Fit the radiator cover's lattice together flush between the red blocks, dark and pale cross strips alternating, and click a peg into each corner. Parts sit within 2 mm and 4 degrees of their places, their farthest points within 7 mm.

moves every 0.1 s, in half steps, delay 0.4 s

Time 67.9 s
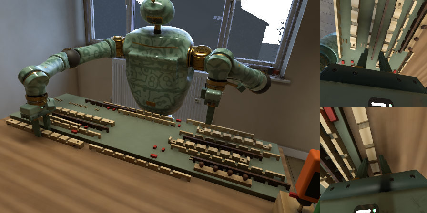C524 R391615426499600501464500407032e395554497 L550585421500600500463500407031e606555459

R556460550
R570478565502502500500
R577490567
R574502564
R566510558
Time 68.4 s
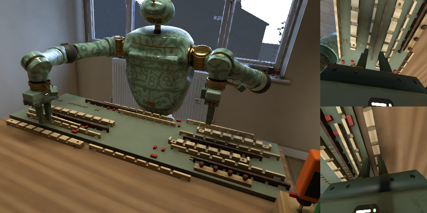C524 R395602429498600500464500407021e392548500 L550586421500600500464500407031e606555459

R543518541
R524522521
R508518508
hold
hold
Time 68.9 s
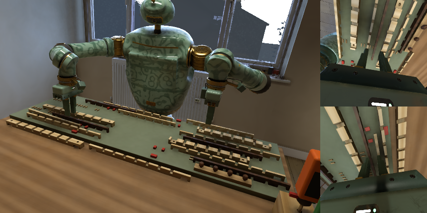C524 R413602444499600500464499407021e383550509 L550585421500600500463500407031e606555459

hold
R502514500
R502526500
R500528502
R500522502
R500514502
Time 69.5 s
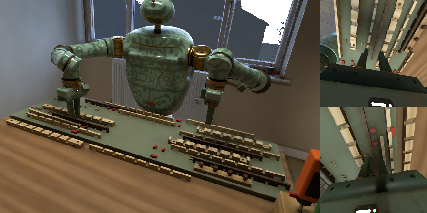C524 R415604446499600501463500407021e382552510 L550585421500600500463500407031e606555459

hold
R500500500
R500498500498500500478
hold
hold
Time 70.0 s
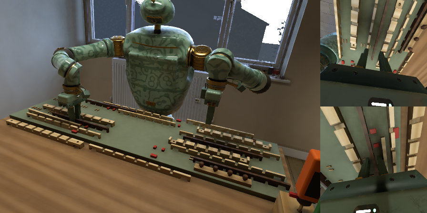C524 R415611446499600501463501407021e383555510 L550585421500600500463500407031e606555459

hold
R500496502
R500484502e500500500
R499470502
R487458507
R470454514
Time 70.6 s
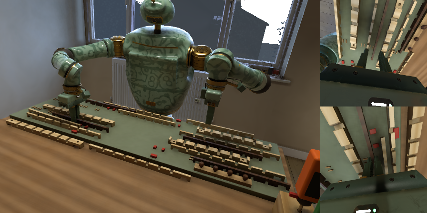C524 R415611446499600500463500407007e383556510 L550585421500600500464500407031e606555459

R444466524
R418480535
R405492540
R403498543
R409506541502498500500
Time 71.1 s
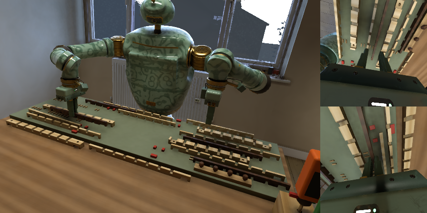C524 R412603447499600500463499407007e381552512 L550585421500600500463500407031e606555459

R419514537
R442526525
R470534514
R489536505
R498532500
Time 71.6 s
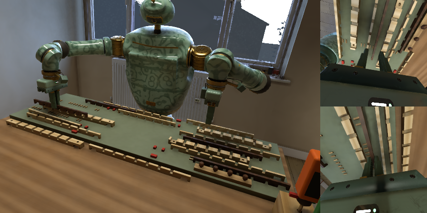C524 R389601457500600500464500407007e371549527 L550585421500600500463500407031e606555459

R500520500498500500500
R500510502
R500504502
hold
hold
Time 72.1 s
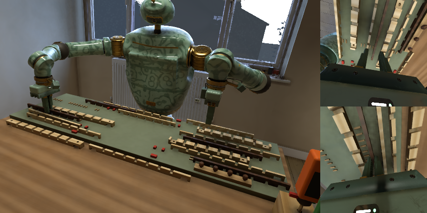C524 R380609461499600501464501407007e369552531 L550585421500600500464500407031e606555459

R502500500500500500512
hold
R500498500
R500492500
R500482502
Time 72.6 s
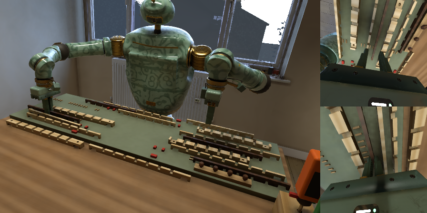C524 R380611461499600500464500407007e369553532 L550585421500600500463500407031e606555459

R504470501
R523458502
R546452503500500500517
R573464504500498500500
R590480506e511506477
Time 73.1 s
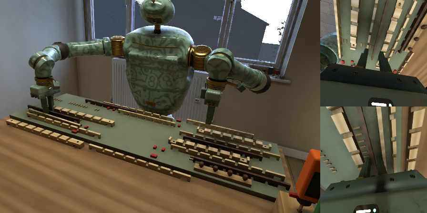C524 R381609461499600500464500407019e369552532 L550585421500600500463500407031e606555459

R592498506501498498500
R582508506501498498500
R553518505
R525522502
R508516500
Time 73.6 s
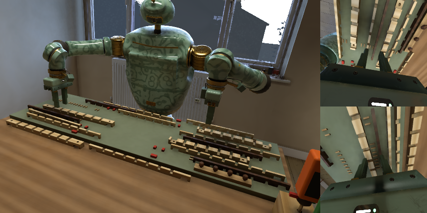C524 R397600461499600500465499406036e370549529 L550585421500600500464500407031e606555459

R502506501
hold
hold
R500512502
R500526500
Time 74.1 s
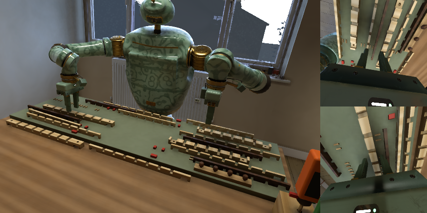C524 R407604462500600500466500406036e372553524 L550585421500600500463500407031e606555459

R500530500
R500524502
R500512502
R500504500
hold
R500500502498500500464
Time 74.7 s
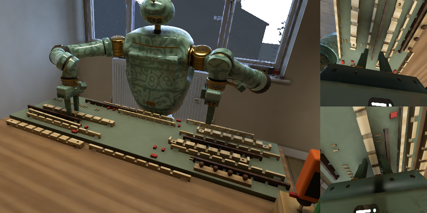C524 R407609462500600501466501406036e373555525 L550585421500600500463500407031e606555459

hold
hold
hold
R500492500
R500478500
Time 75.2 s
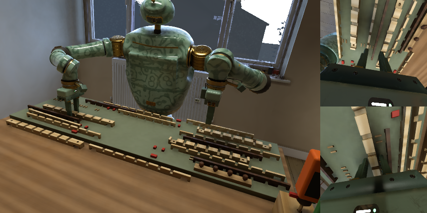C524 R407611462500600500466500406021e373556525 L550585421500600500464500407031e606555459

R495464503
R485454508
R463458516
R435470527
R414484534502502500500
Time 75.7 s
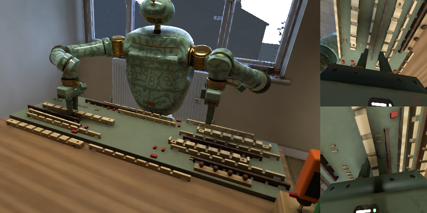C524 R407608462500600500466500406021e372555525 L550585421500600500463500407031e606555459

R406494536
R408504535500502502500
R416510534
R435520527500502500500
R461530516500502500500
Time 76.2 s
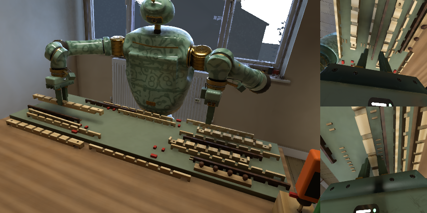C524 R392600468500600500465500406021e368549534 L550585421500600500463500407031e606555459

R483536506
R497532503
R500526502
R502516500
R502506500
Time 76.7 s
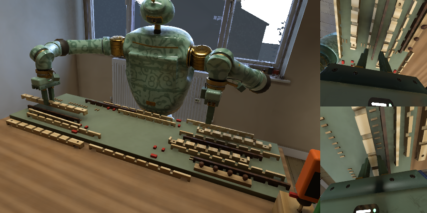C524 R375606474500600501464500407021e365549545 L550585421500600500464500407031e606555459

hold
hold
R500500502500500500512
R500498502
hold
R500492500
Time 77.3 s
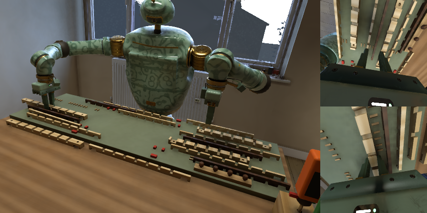C524 R375611475499600500464500407021e365552545 L550585421500600500463500407031e606555459

R500480500
R501466496
R503454470500502500500
R506452441500504500486
R508470418500504500500
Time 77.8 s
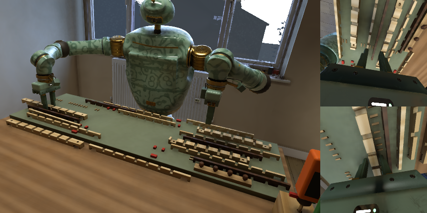C524 R375610475499600500464500407033e365552546 L550585421500600500463500407031e606555459

R511494413500504500500
R509516436
R504524468498502500500
R500518490
hold
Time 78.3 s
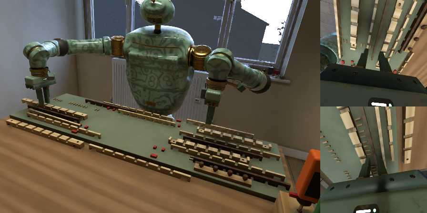C524 R376601461500600501462501407019e367548535 L550585421500600500464500407031e606555459

hold
R500500502
hold
hold
R500512502
R500526502
